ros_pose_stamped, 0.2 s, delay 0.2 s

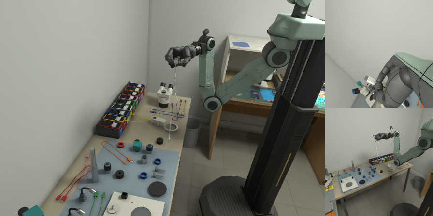R 601 101 1348, 26 91 -31, 96 -27 0, 0, tips 22 46 129, 25 64 131, 8 54 75, -13 52 67. Base. Camera 779 1129 1745, -11 -85 -52, -99 9 6
pose: {position: {x: 0.6010, y: 0.1008, z: 1.3479}, orientation: {x: -0.647, y: -0.488, z: -0.468, w: 0.353}}
gripper: {position: 0.0000}
thumb: {thumb_x: 0.0223, thumb_y: 0.0463, thumb_z: 0.1291}
index: {index_x: 0.0249, index_y: 0.0636, index_z: 0.1315}
middle: {middle_x: 0.0081, middle_y: 0.0543, middle_z: 0.0754}
ring: {ring_x: -0.0134, ring_y: 0.0517, ring_z: 0.0672}
base: {forward: 0.0000, left: 0.0000, turn_left: 0.000}

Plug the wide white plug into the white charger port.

pose: {position: {x: 0.6011, y: 0.1007, z: 1.3476}, orientation: {x: -0.646, y: -0.488, z: -0.469, w: 0.353}}
thumb: {thumb_x: 0.0224, thumb_y: 0.0498, thumb_z: 0.1271}
index: {index_x: 0.0259, index_y: 0.0596, index_z: 0.1294}
middle: {middle_x: 0.0081, middle_y: 0.0533, middle_z: 0.0789}
ring: {ring_x: -0.0133, ring_y: 0.0501, ring_z: 0.0708}
